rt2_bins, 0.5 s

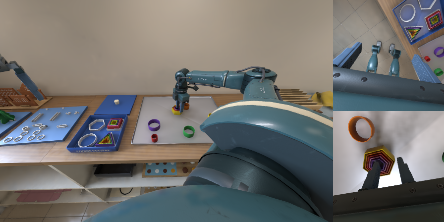R 406 -504 49, 0 0 -100, -92 38 1, 37. L 511 57 323, 0 0 -100, 0 -100 0, 110. Base. Head -46 40. Camera 88 -61 482, 53 -55 -64, -72 -70 0

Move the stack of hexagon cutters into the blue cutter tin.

0 128 128 115 128 128 127 169 128 128 128 128 128 128 0 128 128 128 128 128
